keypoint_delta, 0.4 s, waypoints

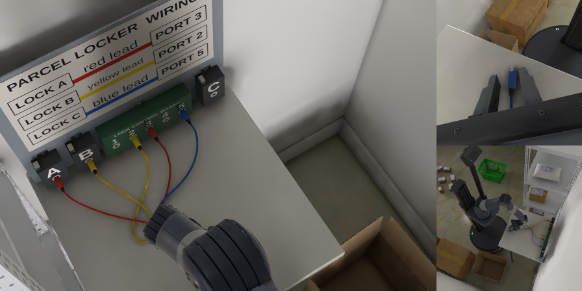R 47 1316 320, 68 70 -23, -30 -1 -95, 30. Camera 2192, -1 91 42, 100 1 0

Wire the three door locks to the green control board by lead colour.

R501509499499501503500501502
